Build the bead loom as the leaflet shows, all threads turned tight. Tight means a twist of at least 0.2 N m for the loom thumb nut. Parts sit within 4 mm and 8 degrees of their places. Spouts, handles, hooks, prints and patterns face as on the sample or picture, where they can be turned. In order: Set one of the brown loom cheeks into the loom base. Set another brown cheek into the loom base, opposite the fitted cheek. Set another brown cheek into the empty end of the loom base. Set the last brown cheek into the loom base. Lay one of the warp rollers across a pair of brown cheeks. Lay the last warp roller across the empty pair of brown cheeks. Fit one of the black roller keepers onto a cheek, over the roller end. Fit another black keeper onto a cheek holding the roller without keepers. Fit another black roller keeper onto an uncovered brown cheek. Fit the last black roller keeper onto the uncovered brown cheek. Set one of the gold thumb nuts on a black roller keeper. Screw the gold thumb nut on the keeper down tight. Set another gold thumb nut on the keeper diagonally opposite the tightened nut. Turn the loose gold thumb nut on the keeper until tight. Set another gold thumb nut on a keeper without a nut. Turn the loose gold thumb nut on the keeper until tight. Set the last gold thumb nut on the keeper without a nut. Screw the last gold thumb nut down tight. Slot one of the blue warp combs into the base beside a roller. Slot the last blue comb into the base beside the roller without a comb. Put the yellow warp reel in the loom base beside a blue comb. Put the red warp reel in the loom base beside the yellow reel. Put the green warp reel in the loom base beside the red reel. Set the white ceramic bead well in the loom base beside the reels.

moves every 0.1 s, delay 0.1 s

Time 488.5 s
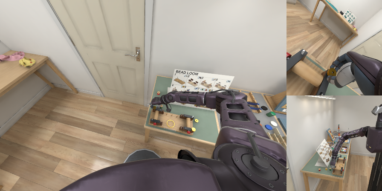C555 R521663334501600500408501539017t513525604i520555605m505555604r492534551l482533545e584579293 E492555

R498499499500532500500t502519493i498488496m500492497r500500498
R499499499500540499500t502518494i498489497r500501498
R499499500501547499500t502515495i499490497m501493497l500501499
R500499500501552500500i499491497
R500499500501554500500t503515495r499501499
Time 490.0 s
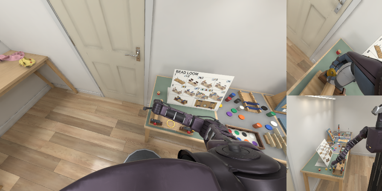C555 R521663334500600500515500599019t514523604i521555605m505555605r491536547l482535542e575606276 E492555

R499500499500455500500t499496500i500504500m500505500
R499500499499444500500i500504500e529463515
R499500499499441500500
R500499500500451501500t500498500r500499504l500499503
R500499500500463501500m500501500r500499503l501497503
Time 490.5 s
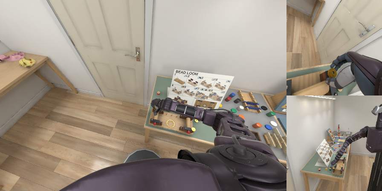C555 R520663334501600499438501578028t513519604i521560606m505560605r491536547l482535542e585591284 E492555

R499499500500469501500r500498506l500499504
R499499499500472501500i499501500r500500503l501498503
R500499501500472500500r500500503
R501499501500473499500r500500502l501499502
R499499500500472500500
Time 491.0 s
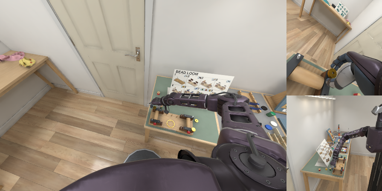C555 R521663335501600500407501537030t513518604i520561606m505561605r492534553l482532548e583580294 E492555

R498499498499471501500r500500502l500500501
R498499498499466500500l500500501
R498499498500455500500r500500501
R498499499500445500500
R498500499500441500500l500501501e453504524
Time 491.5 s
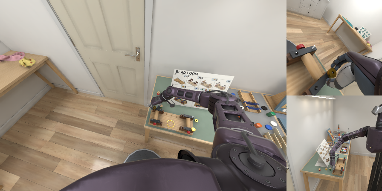C555 R520663335501600500403501475030t513518604i520561606m505561605r492534555l482532549e572586299 E492555

R499499500500451500500
R499499500500472500500
hold
hold
hold
